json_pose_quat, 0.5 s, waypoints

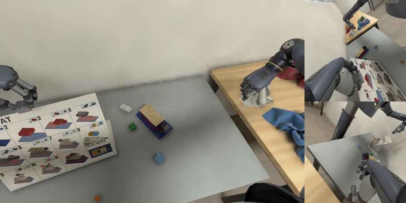R 463 -486 173, 0 0 -100, -39 92 0, 25, tips 16 19 106, 16 75 108, 6 44 74, -10 40 66, -22 39 59. L 410 322 343, 0 0 -100, -27 96 0, 26, tips 15 -26 124, 24 -66 125, 7 -67 125, -10 -43 56, -22 -42 51. Base. Camera 124 -10 666, 60 -8 -79, -13 -99 0
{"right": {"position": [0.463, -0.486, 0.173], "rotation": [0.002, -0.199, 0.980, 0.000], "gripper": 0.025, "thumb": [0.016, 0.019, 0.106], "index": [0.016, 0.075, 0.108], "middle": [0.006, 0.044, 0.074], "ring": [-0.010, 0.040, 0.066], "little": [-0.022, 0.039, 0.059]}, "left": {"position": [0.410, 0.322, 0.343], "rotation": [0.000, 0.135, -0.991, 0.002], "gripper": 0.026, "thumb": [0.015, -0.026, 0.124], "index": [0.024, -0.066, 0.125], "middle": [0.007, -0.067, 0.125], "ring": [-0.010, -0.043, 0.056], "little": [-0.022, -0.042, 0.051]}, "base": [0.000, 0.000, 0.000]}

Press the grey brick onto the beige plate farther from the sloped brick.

{"right": {"position": [0.462, -0.486, 0.173], "index": [0.016, 0.074, 0.108], "little": [-0.021, 0.039, 0.059]}, "left": {"position": [0.410, 0.321, 0.343], "rotation": [-0.002, 0.136, -0.991, -0.001], "gripper": 0.011, "thumb": [0.018, -0.055, 0.114], "index": [0.022, -0.052, 0.121], "middle": [0.005, -0.054, 0.120], "ring": [-0.010, -0.042, 0.056], "little": [-0.021, -0.041, 0.051]}, "base": [0.000, 0.000, 0.238]}
